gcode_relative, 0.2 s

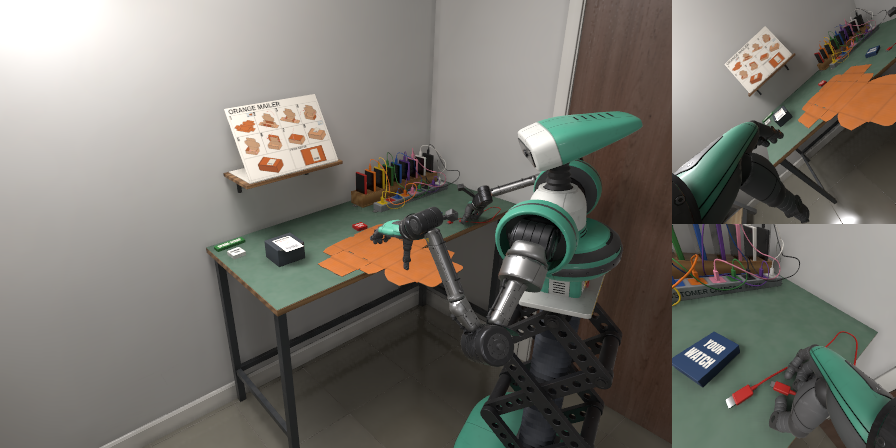R 482 -521 853, 40 11 -91, 21 -98 -3, 15, tips 17 25 107, 17 67 108, 6 44 74, -10 40 66, -21 39 60. L 370 341 1129, 24 -13 -96, -84 46 -27, 96, tips 15 12 123, 21 -106 124, 4 -106 125, -13 -107 122, -28 -104 102. Base. Camera -178 1393 1763, 52 -74 -42, -83 -56 -4

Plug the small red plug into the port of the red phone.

T1 G91 G1 X-0.1 Y-0.4 Z-0.7 A-0.8 B0.0 C0.0 S12.3
T1 M100 (thumb) 0.0 0.8 -0.2
T1 M100 (index) -0.9 0.7 0.9
T1 M100 (middle) 0.0 0.2 1.4
T1 M100 (ring) 0.1 -0.3 1.0
T1 M100 (little) 0.6 -0.1 0.5
